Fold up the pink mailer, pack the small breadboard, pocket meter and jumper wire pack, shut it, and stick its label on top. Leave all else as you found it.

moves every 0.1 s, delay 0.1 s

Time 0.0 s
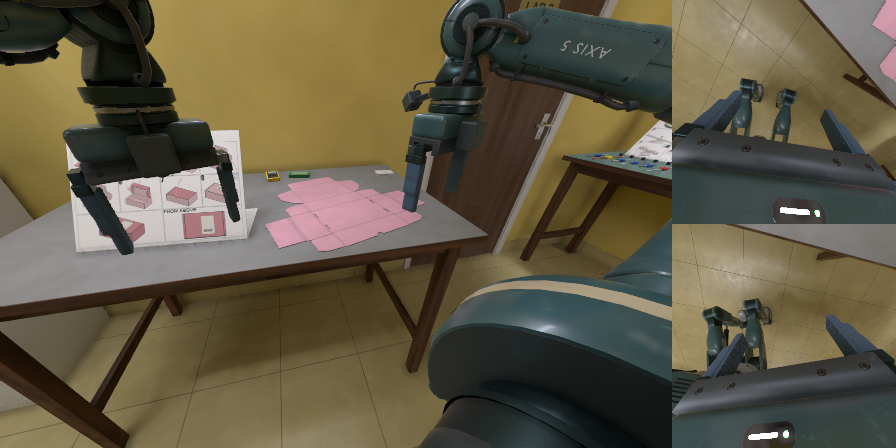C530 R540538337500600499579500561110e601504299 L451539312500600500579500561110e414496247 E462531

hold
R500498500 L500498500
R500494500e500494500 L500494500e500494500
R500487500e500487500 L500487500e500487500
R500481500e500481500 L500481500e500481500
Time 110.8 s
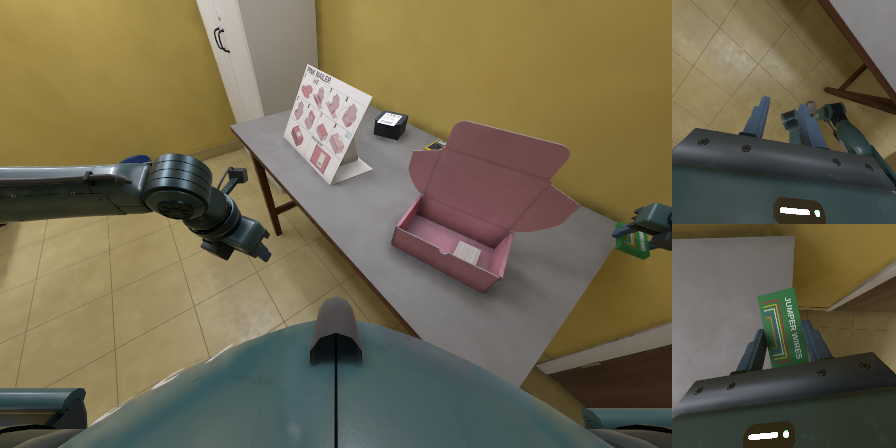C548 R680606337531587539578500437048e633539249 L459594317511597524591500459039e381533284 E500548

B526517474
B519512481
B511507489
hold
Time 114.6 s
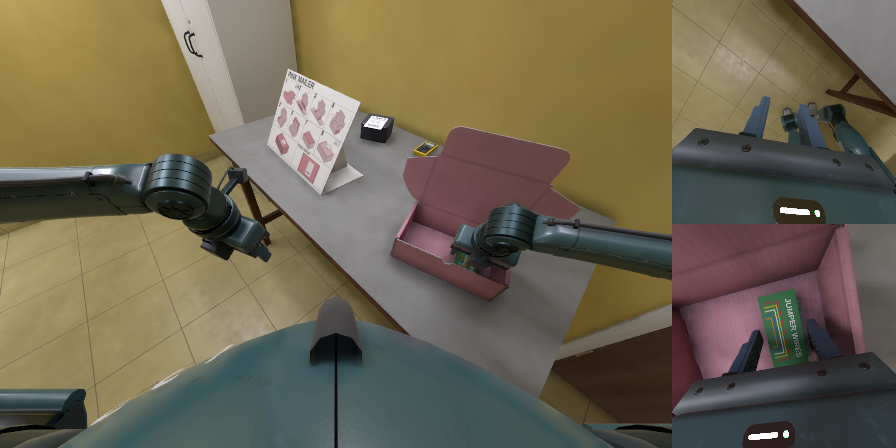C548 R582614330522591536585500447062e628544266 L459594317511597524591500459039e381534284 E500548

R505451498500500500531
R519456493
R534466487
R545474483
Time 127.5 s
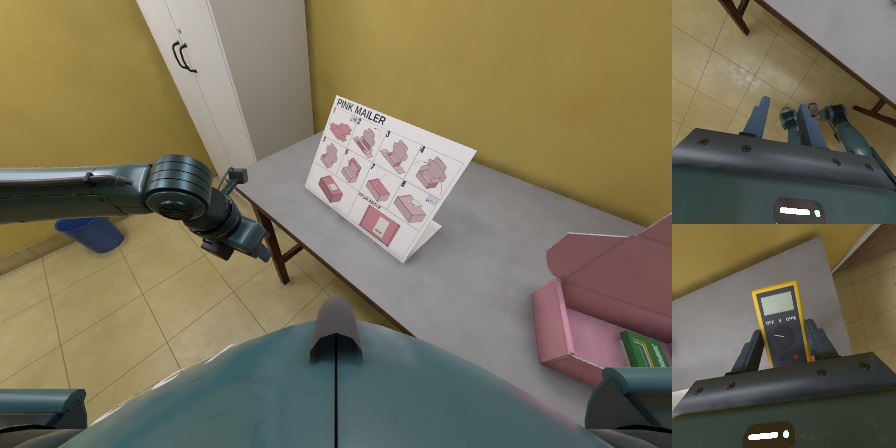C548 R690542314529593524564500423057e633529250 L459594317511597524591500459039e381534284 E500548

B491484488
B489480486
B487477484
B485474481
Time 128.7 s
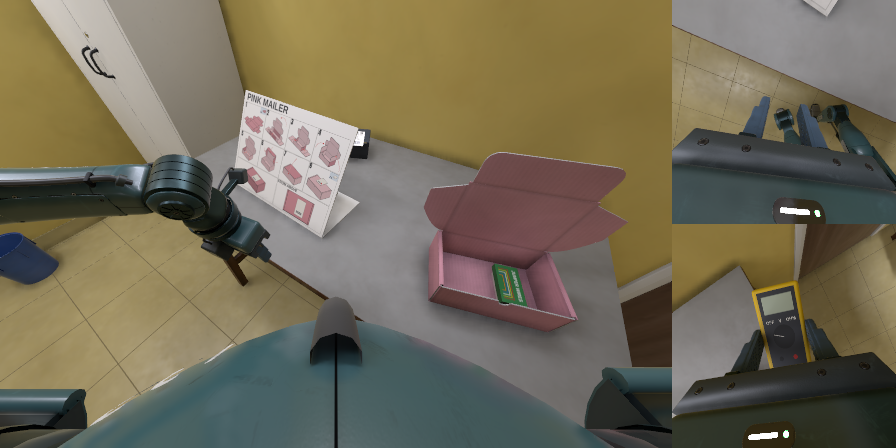C548 R690543314529593524564500423057e632530251 L459594317511597524591500459039e381534284 E500548

B477460470
B477460470
B477461471
B478462472
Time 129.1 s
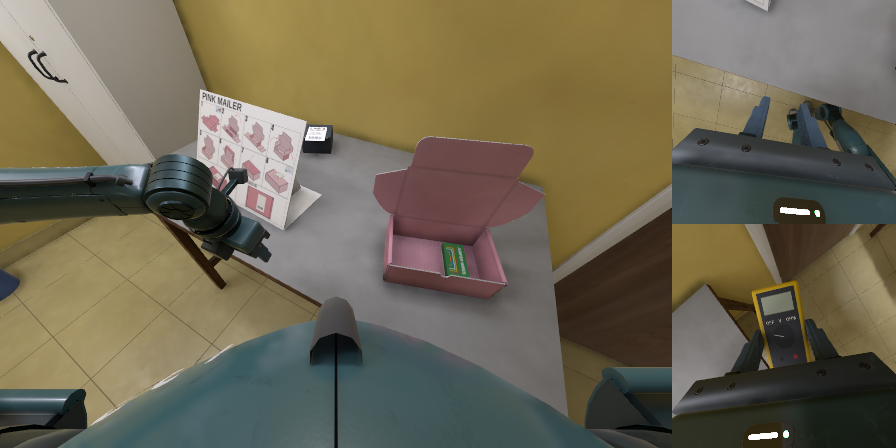C548 R690543314529593524564500423057e632530251 L459594317511597524591500459039e381534284 E500548

B479463473
B480464474
B481466475
B482468477
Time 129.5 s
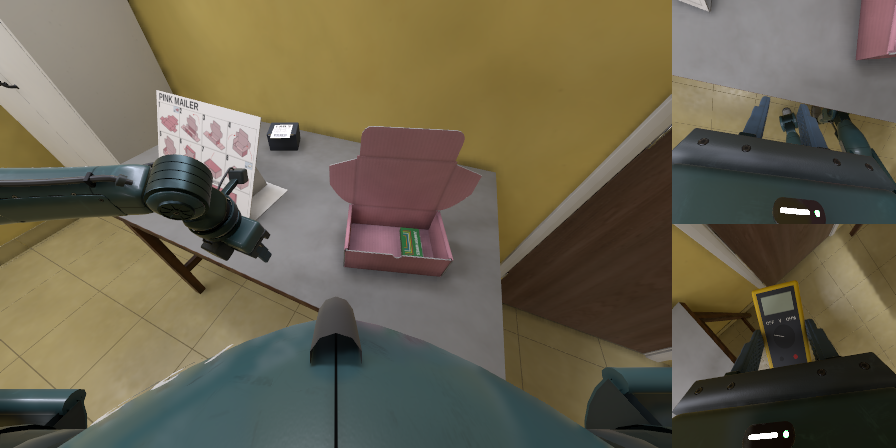C548 R690543314529593524564500423057e632530251 L459594317511597524591500459039e381534284 E500548

B484471479
B486473481
B487477483
B489480485
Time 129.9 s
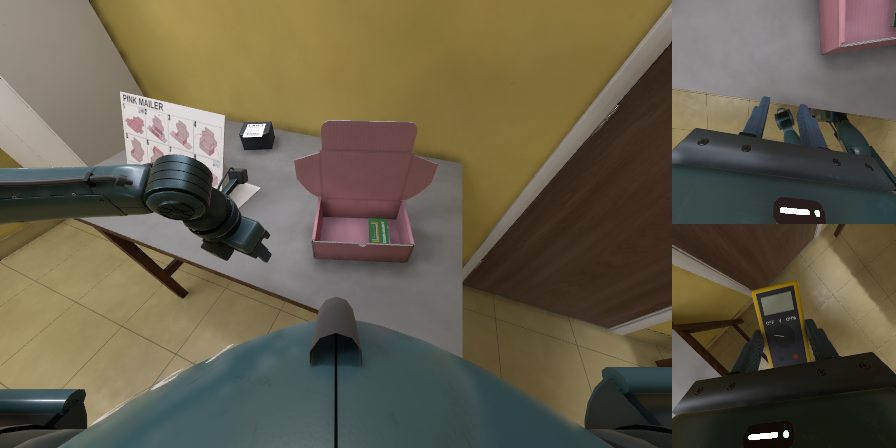C548 R690543314529593524564500423057e632530251 L459594317511597524591500459039e381534284 E500548

B491483488
B493487490
B495491493
B497494496
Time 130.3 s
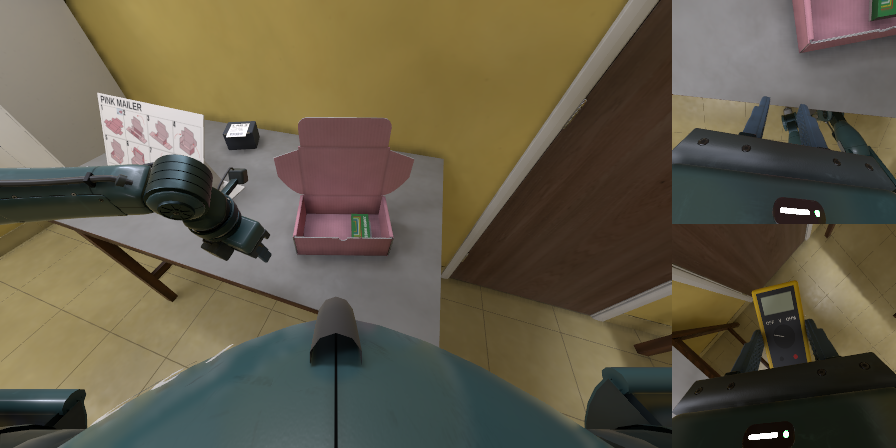C548 R690543314529593524564500423057e632530251 L459594317511597524591500459039e381534284 E500548

hold
hold
hold
hold
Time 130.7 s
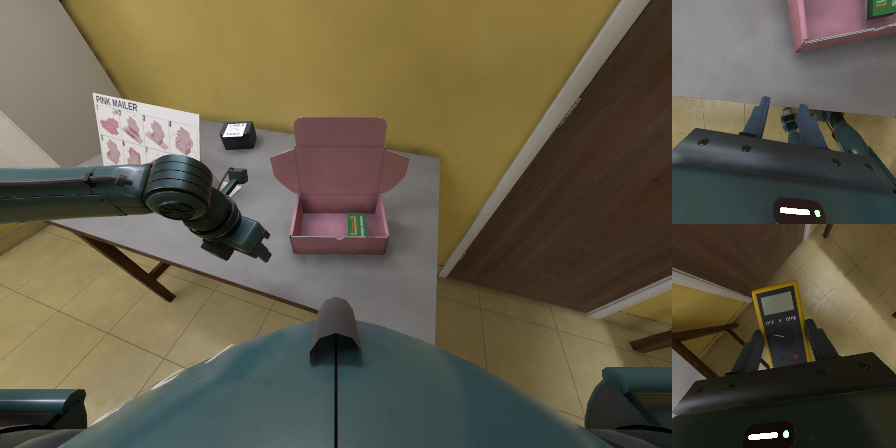C548 R690543314529593524564500423057e633530251 L459594317511597524591500459039e381534284 E500548

hold
R485504503500498500500
R467508507500496500500
R452512510500494500500
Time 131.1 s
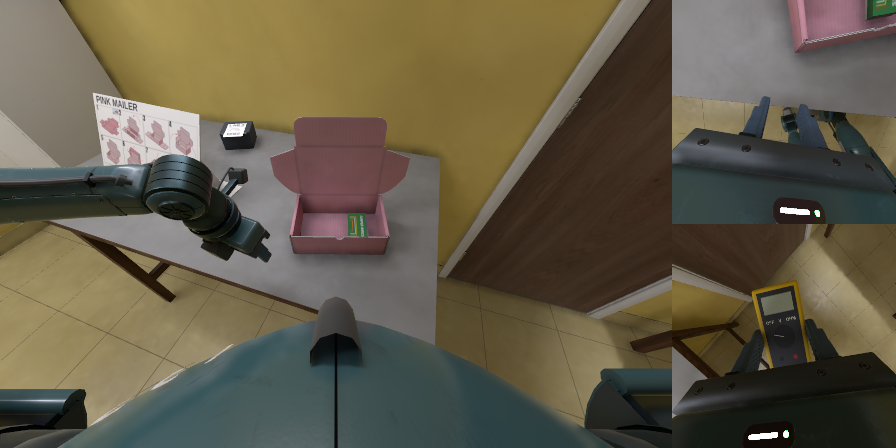C548 R684544315529593525566500425057e633532247 L459594317511597524591500459039e381534284 E500548

R445515511500493500500
R441517512500492501500
R440517513500492501500
R440516513500492501500
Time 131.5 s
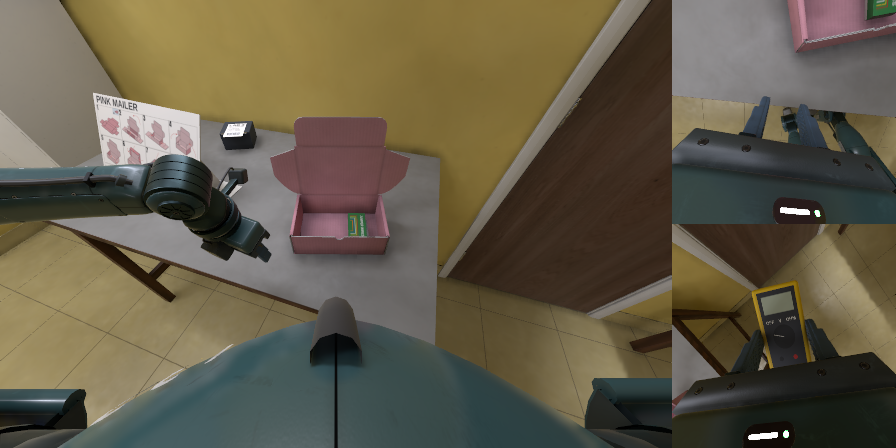C548 R660551320526592528573500432057e634534239 L459594317511597524591500459039e381534284 E500548

R440516513500493501500
R440516513500493501500
R439516513500492500500
R439517513500492500500
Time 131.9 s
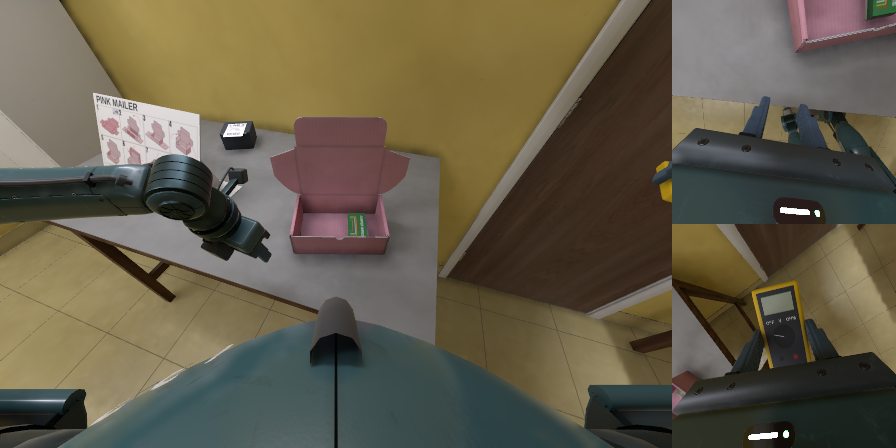C548 R635558326523592530580499440057e634535240 L459594317511597524591500459039e381534284 E500548

R440517513500492501500
R441516513500492501500
R441516513500492500500
R441516513500493500500
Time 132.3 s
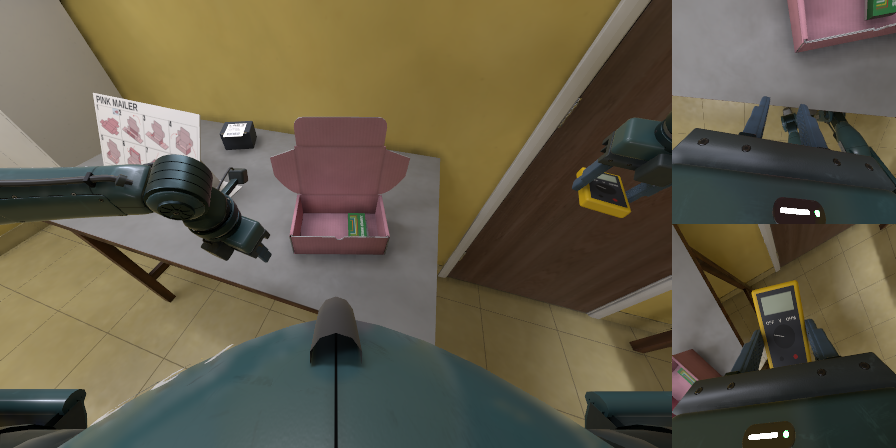C548 R610565331520593533586500449057e633535249 L459594317511597524591500459039e381534284 E500548

R441516513500493501500
R441516513500492501500
R441516513500492500500
R440516512500492500500
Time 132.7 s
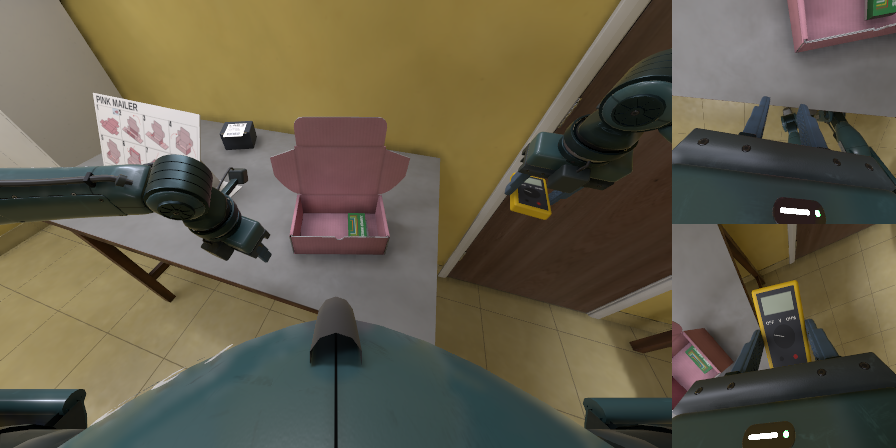C548 R586572336516593534591500459057e629536265 L459594317511597524591500459039e381534284 E500548

R440516513501492500500
R441516513501492501500
R441516513500493501500
R441516512500493500500
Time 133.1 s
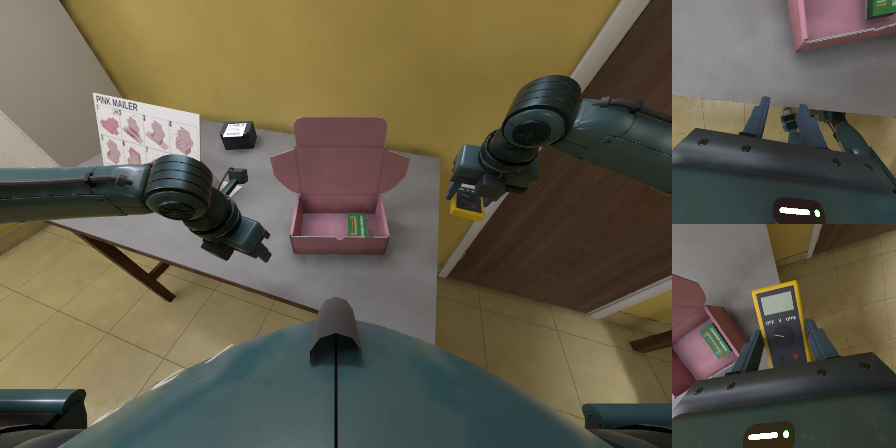C548 R561578341512593536595500469057e618540284 L459594317511597524591500459039e381534284 E500548

R441516512500492500500e466484539
R441515513501492500500e463482536
R442514513501492501500e458493534
R440517512500492501500
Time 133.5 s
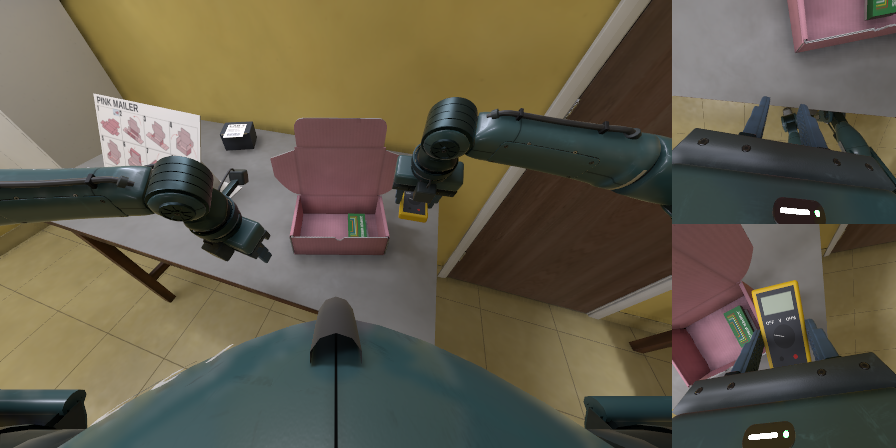C547 R536585346508593537598499480057e602537300 L459594317511597524591500459039e381534284 E500548

R441515513500492501500
R441515512500493500500
R441516512500493500500
R440516512501492501500e449507516
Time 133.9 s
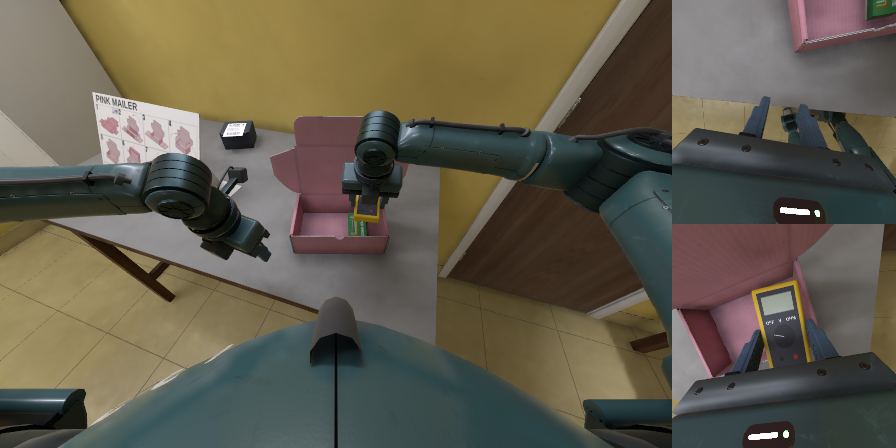C548 R511592351504593537599499490057e581541310 L459594317511596524591500459039e381534284 E500548

R443519512501492501500
R457530511500494500500
R473544510500496500500
R488550507
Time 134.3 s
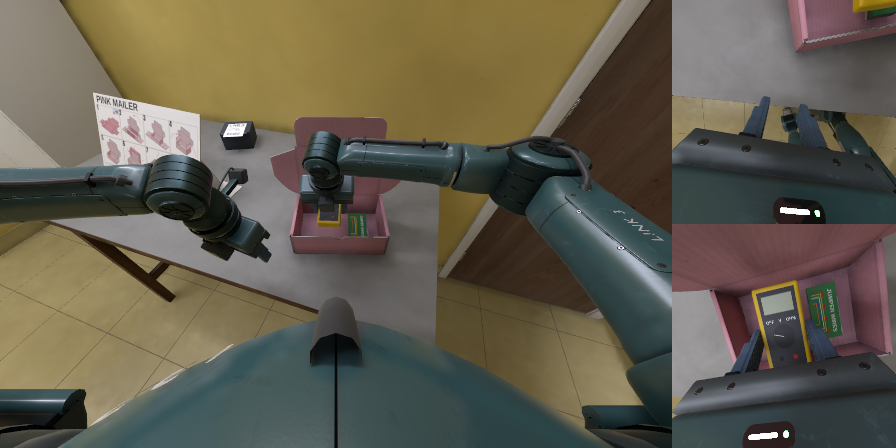C548 R492605356501593537600499499057e564547313 L459594317511597524591500459039e381534284 E500548

R497547504e494522496
R501536502e497515497
R502523501500500500513
R501511500
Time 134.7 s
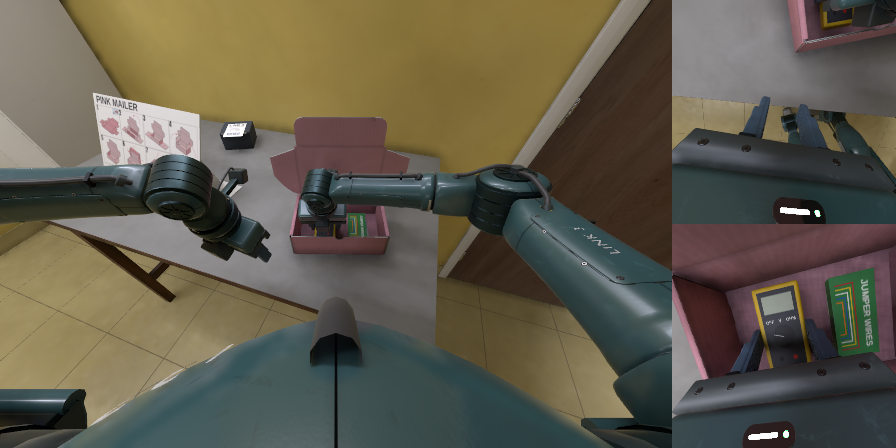C548 R491620357500593537600500499060e561555312 L459594317511597524591500459039e381534284 E500548

R501503500
hold
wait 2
R500498500
R500485500
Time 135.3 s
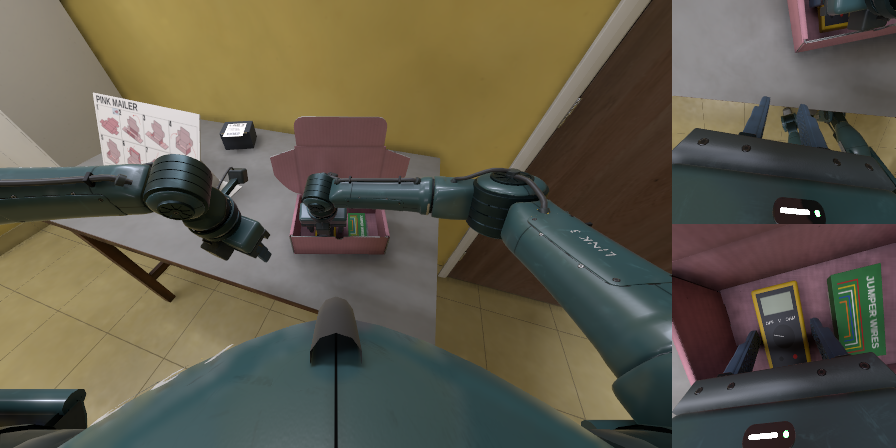C548 R492621357500593537600500499070e561555312 L459594317511596524591500459039e381534284 E500548

R500469500
R500456500
R501450500500498500466e506473504 L501500503500499500493
R507447501501490500500e517471502 L507503518502493500500
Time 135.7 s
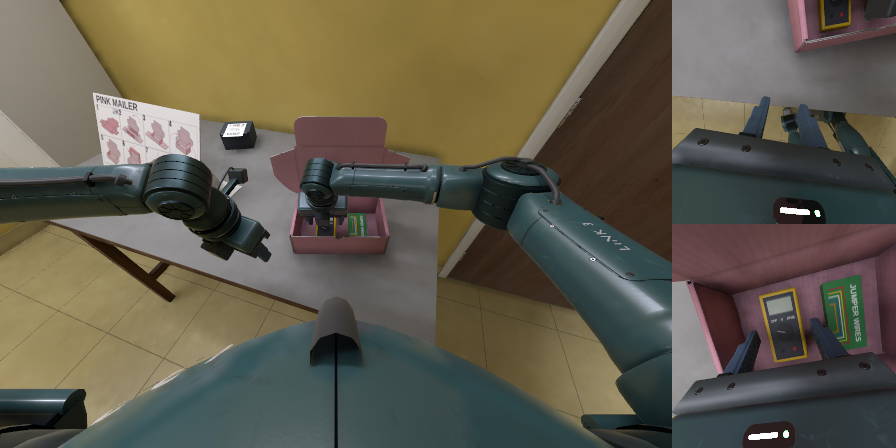C548 R492607357500593537600500500070e563547313 L459594317511596524591500459038e381534284 E500548

R513448501502481499500e527473499 L515507535504486499500
R521452501503471498500e538474495 L523510551506480499500
R525454501504463498500 L525510559507477499500
R526454500504459498500 L522509553506479499500
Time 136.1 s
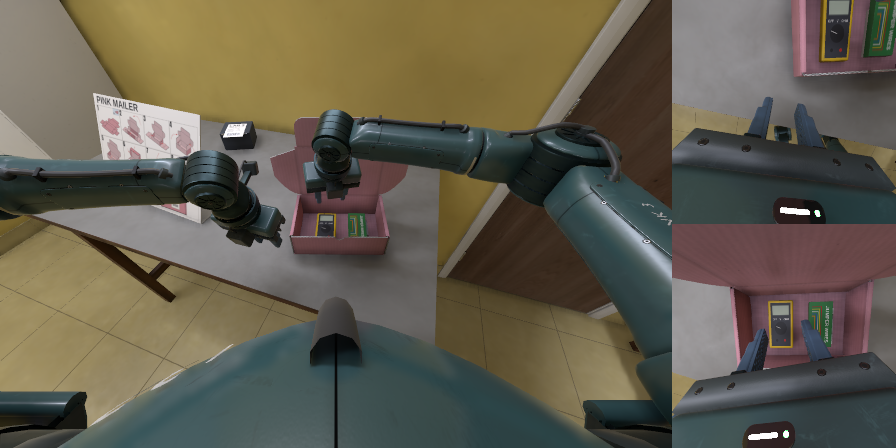C548 R498586357490591540595497531038e578536311 L466597333506595531598501480032e393536297 E500548

R527454499504458497500 L517506540505484499500
R526456497504456497500 L509503522503491499500
R524459495504455497500
R519466493505454497500
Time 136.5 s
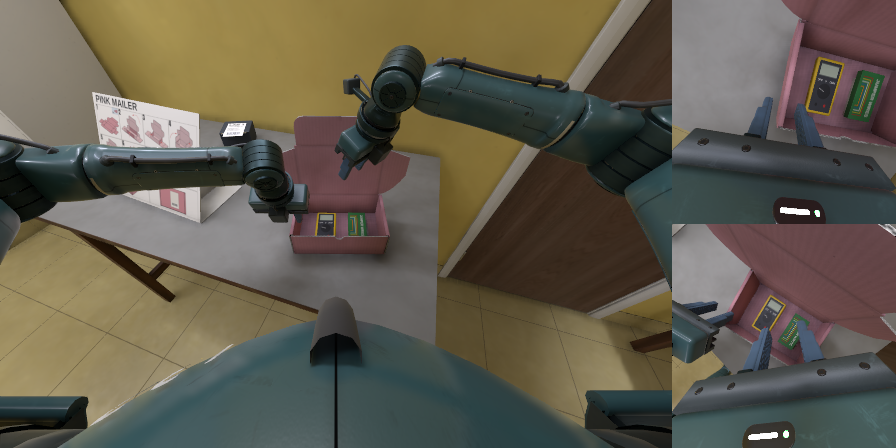C548 R509567356470589533560491580036e593531305 L472599347500593537600500499032e401538302 E500548

R512474493505456497500e512496493 L500500500501500500500
R506474506504464498500e497491501
R502468521503475498500
R500468534501487499500
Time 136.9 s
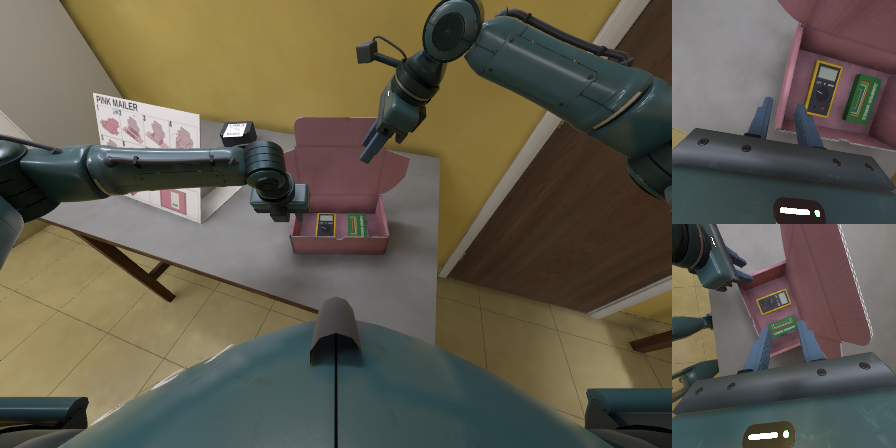C548 R514555357458589519508483598036e593528305 L472600347500593538600500499032e401538303 E500548

R499474539 L499500500
R501487537
R501500531
R501504519
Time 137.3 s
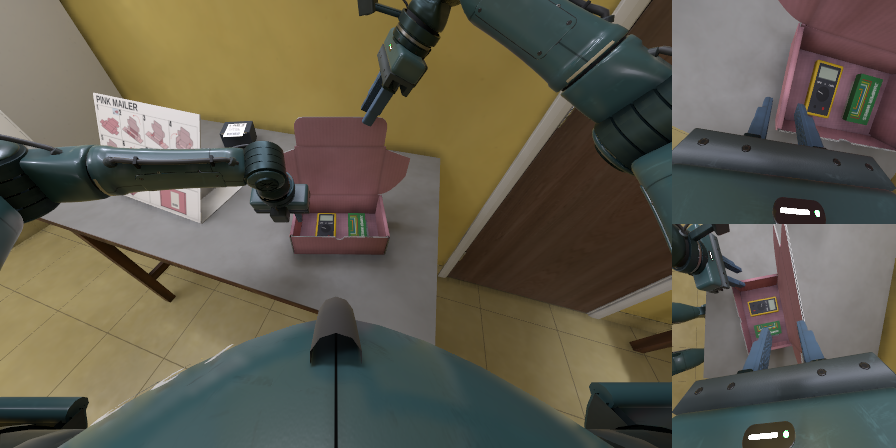C548 R514546372458589516501483599036e581524309 L472600347500593538600500499032e401538302 E500548

hold
R501500501501500500500
R501500500
hold
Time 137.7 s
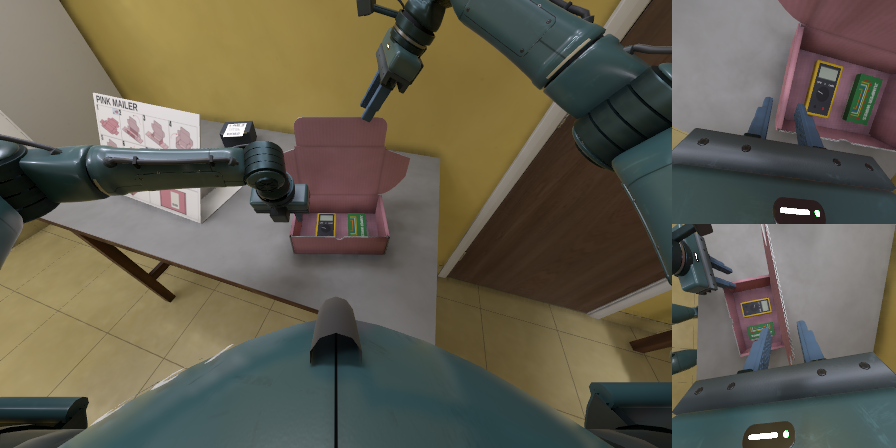C548 R514546375458589516501482598036e580524310 L472600347500593538600500499032e401538302 E500548

hold
R494510502 L501511500
R489519504501500500500 L502522500
R487523505 L501527501e504509502
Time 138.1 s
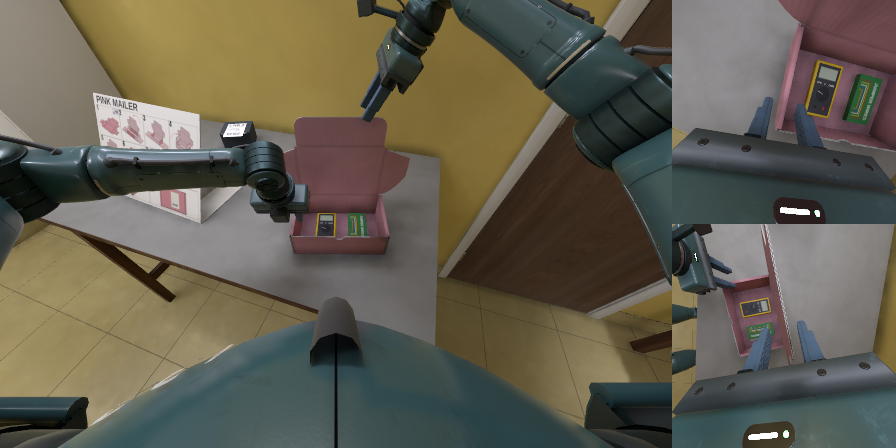C547 R513549375458589517501482598036e579526310 L472602347500593538600500499032e402541303 E500548

R489520503 L500523501e502506501
R492515502 L500517500e501508500
R494512501500500500464 L500513499500500500468e502509500
R497507501 L500507500e501504500
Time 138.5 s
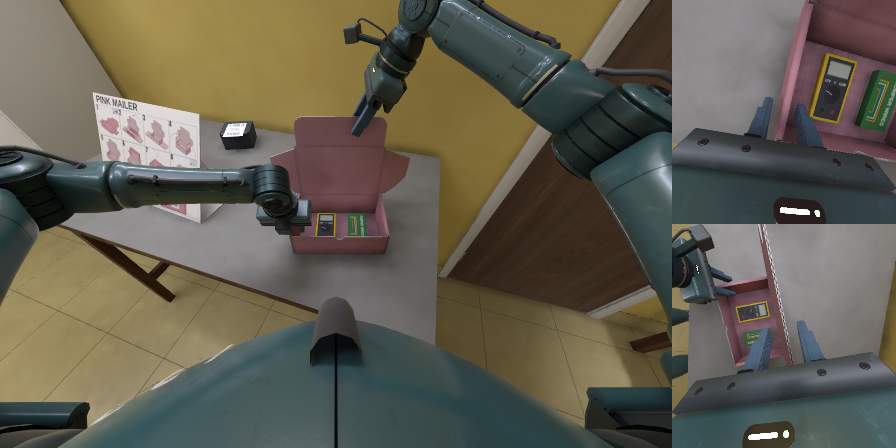C548 R508556377458589517501481598036e577529311 L473611347500593538600500499032e403544303 E500548

L500503500
hold
hold
hold
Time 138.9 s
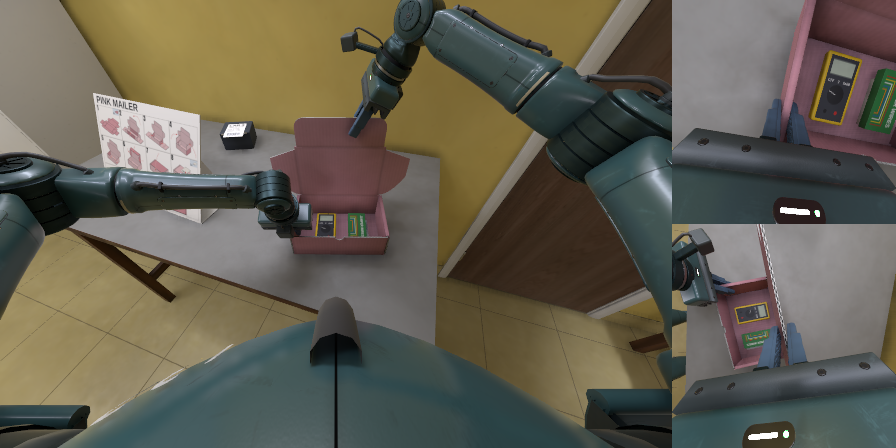C548 R508558377458589517501482598004e577530311 L473613347500593538600500499009e403544303 E500548

R500499501501500500500
hold
R500499500503500500500
R500500494510501500500
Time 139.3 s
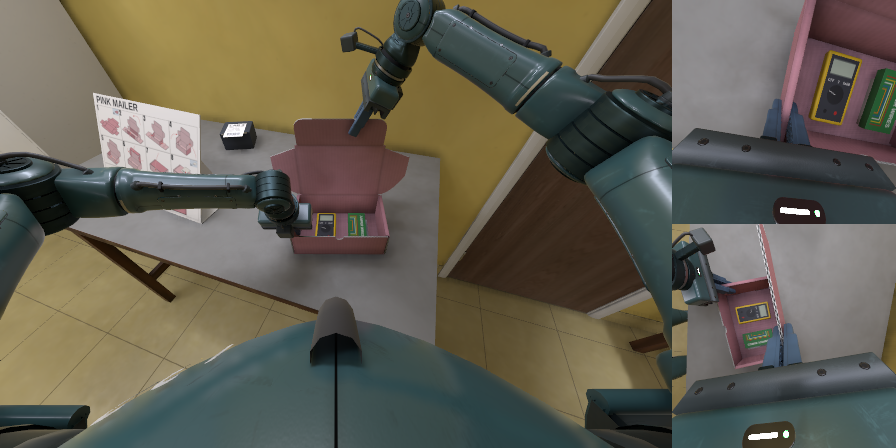C548 R508558376458589517500481598002e577530311 L473613347500593538600500500009e403544303 E500548

R501501489520501499500e537503487
R502504488529501499500e542504484
R502505490535501499500
R501507491537501499500
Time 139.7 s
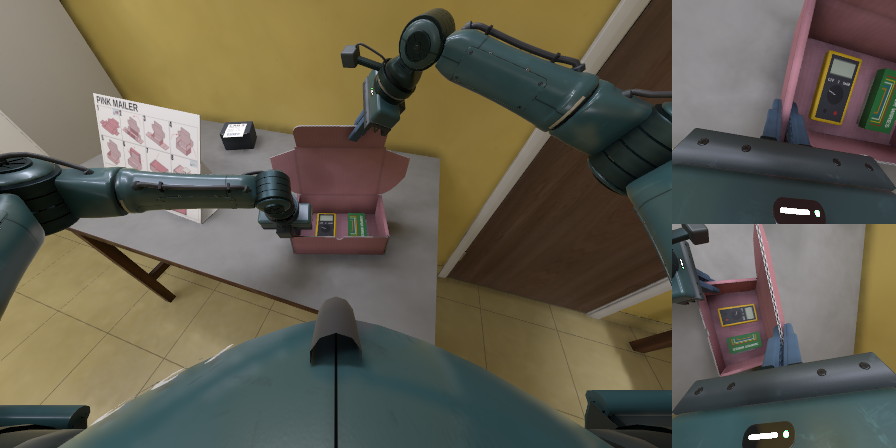C548 R508559372458577548501447585002e593533305 L473613347500593538600500499009e403544303 E500548

R501508492537501499500
R500509494535500499500
R500509495533500499500
R500510497532500499500
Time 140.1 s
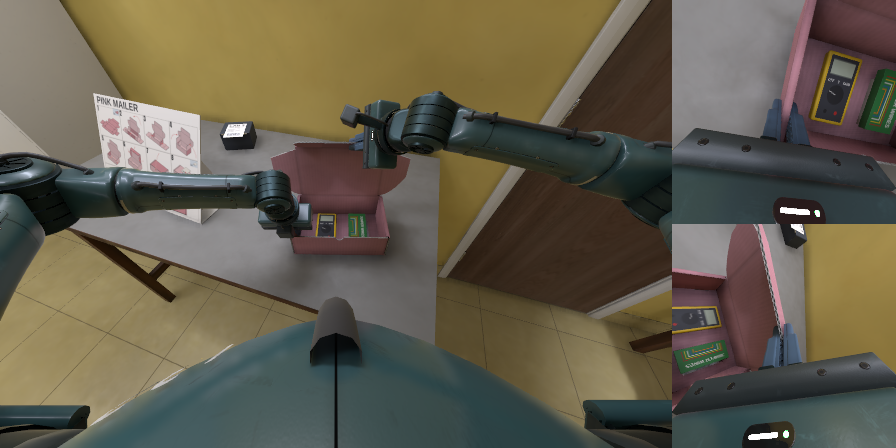C548 R508563368458544579501413549002e602543299 L473613347501593537600500499009e403544303 E500548

R500510498532500499500
R501510499532501500500e500552486
R501509500531501500500
R502509501531501500500
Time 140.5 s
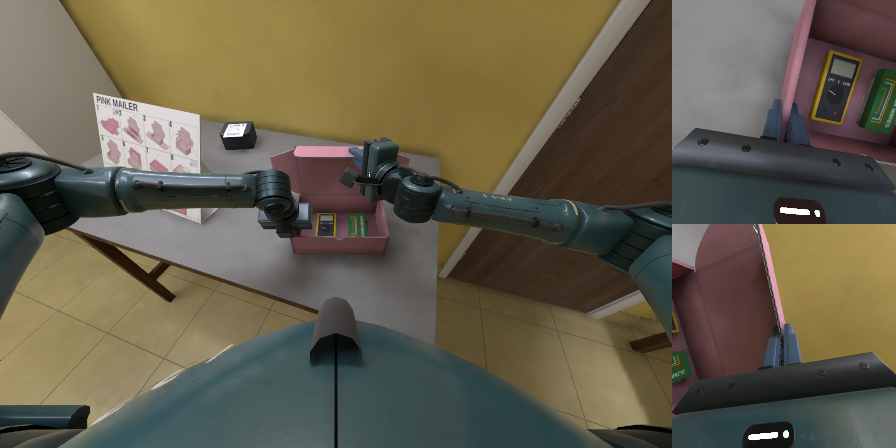C548 R508566367458504591500400505002e602562294 L473612347500593537600500499009e403544303 E500548

R502509502531502500500
R502509503531502499500e487526494
R501507502525502500500e488508504
R501500501503502500500e498493506
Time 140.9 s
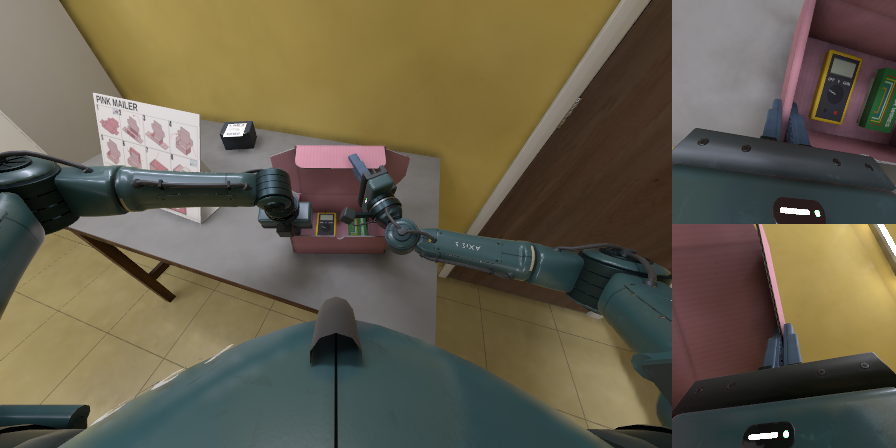C548 R508570368457467584500407464002e598573291 L473612347500593537600500499009e403544303 E500548

R502493500481502500500e508483504
R502491499471501501500e511478504
R501491500470501501500
R500491502470500501500
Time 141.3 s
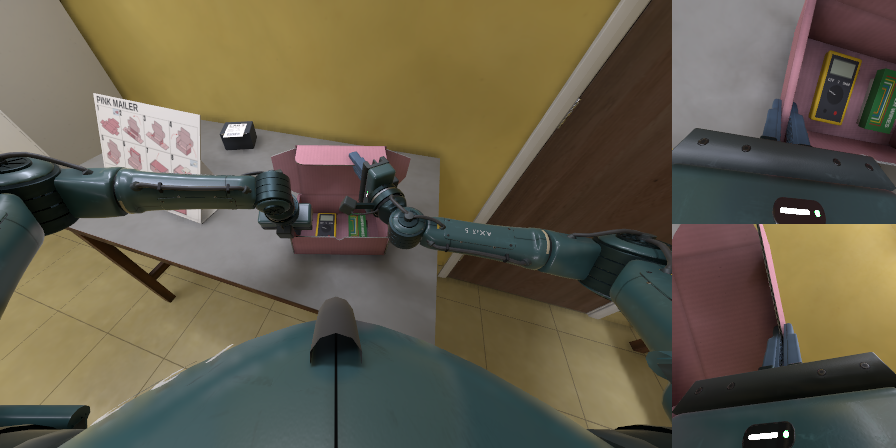C548 R508567367458498591500400498002e602564293 L473613347501592539600500499009e403544303 E500548

R500491502470500501500
R501492502470500500500
R501492503469500500500
R500494502475500500530e495465509 L500501500499500500523
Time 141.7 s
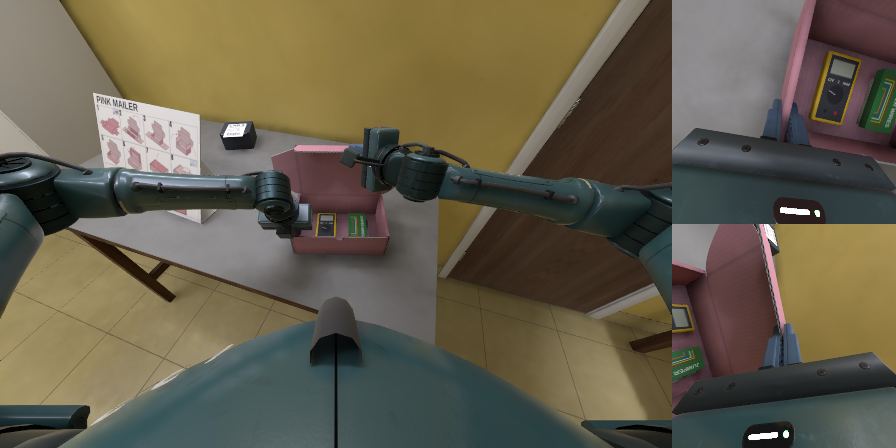C547 R508563368458538583500409542002e602546299 L473613347501592539600500499009e403544303 E500548

Re498480504
R500500500 L500500500
L500499500499499500500
hold
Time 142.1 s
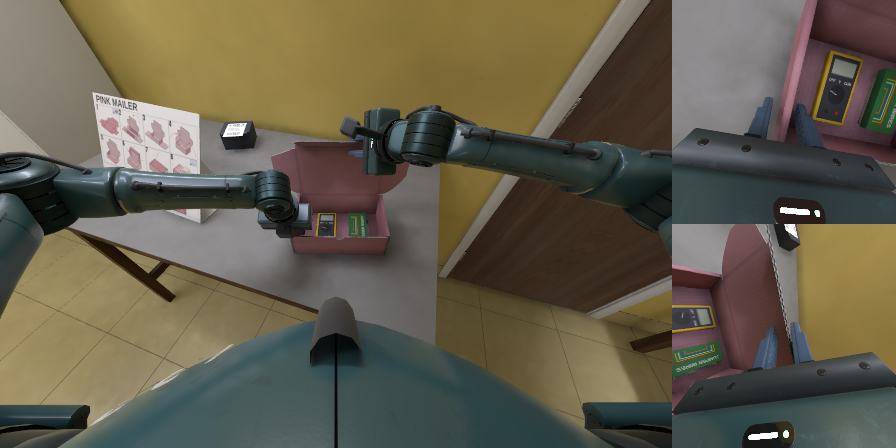C548 R508562368458547578500414551029e601541300 L472612347500593538600500499032e403544303 E500548

R500500500500500500500
R503497495 L500491501
R508491486 L500475501500501500500
R517488481496500501504 L497459502500507500504
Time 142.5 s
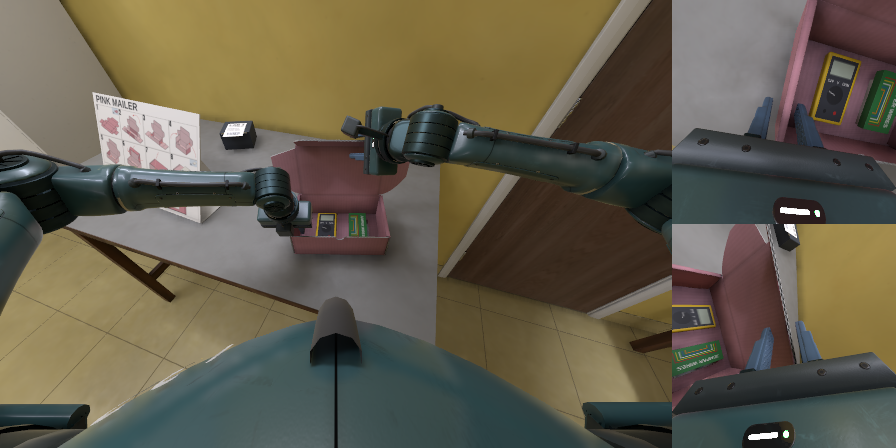C548 R509560366458547578500414551032e603540298 L473608347500593537600500499032e402542303 E500548

R527489482489500501500 L491450504501517499500e479474488
R534493490481500501500 L483448509501527498500
R538498499475499501500 L478450512501535497500
R540503506471499501500 L476454512502540497500
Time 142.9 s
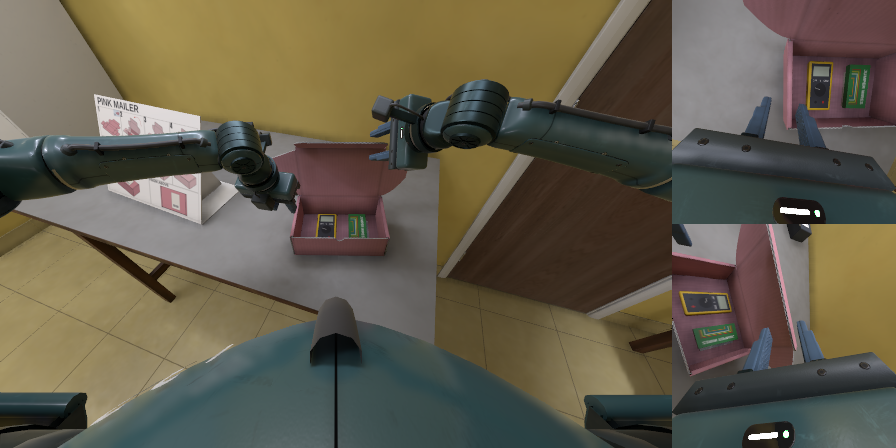C547 R523559362458563565501429570036e612534291 L466588351515592536594498465036e392534296 E500548

R540503509471499502500 L476455513502542497500
R537505510470499502500 L479460516502542498500
R533510514469499502500 L485469524502543498500
R526514518470499502500 L491481532502542498500
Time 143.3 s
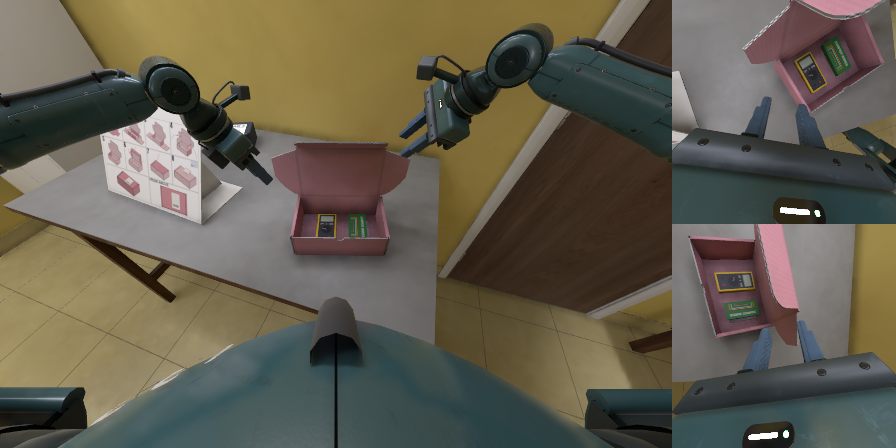C547 R539561367455583533502464593036e610532293 L458571358537590522557497418036e387532291 E500548

R518517519474499502500 L497491538502539498500
R512517518479499501500 L500498538503535498500
R509514516483500501500 L501500533503529498500
R506511513487500500500 L500501525502522499500
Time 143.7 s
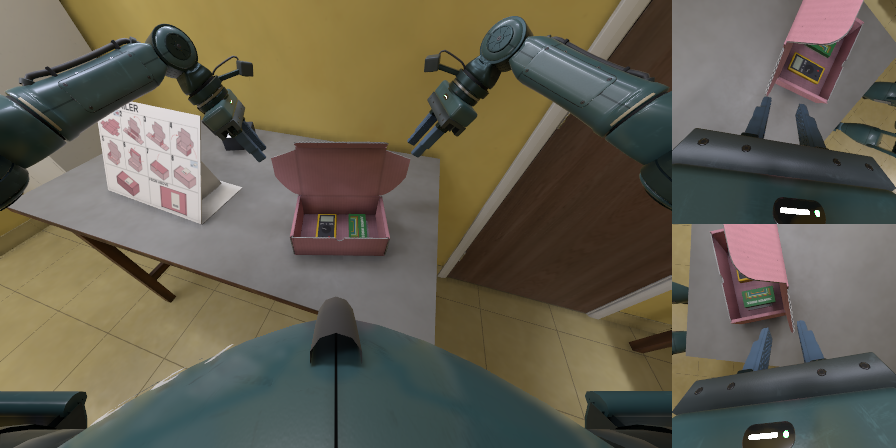C548 R544567374453588504501496600036e597533303 L457569372547588502510497401036e402533303 E500548

R503506507 L500501513501512500500
hold
R501500500500501500500
R501500500
